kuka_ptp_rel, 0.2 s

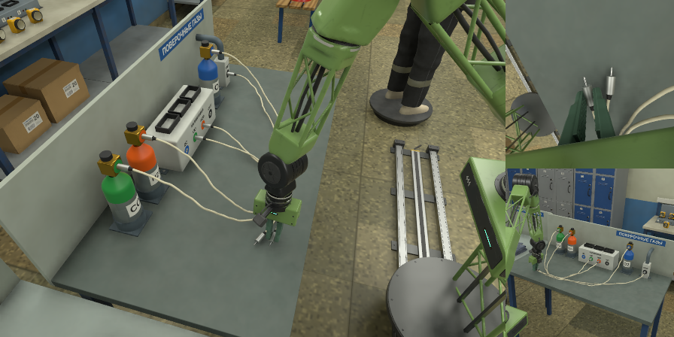R joints -14 44 123 44 13 -110, 710 207 15, 3 17 -98, 99 -16 0, 13. Torso joints 663. Base. Camera 654 745 797, 15 -71 -69, -98 -20 0

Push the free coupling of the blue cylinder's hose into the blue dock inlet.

PTP_REL {A1 1.07, A2 -2.60, A3 -1.08, A4 -8.33, A5 2.36, A6 11.36}
GRIP(0.0)
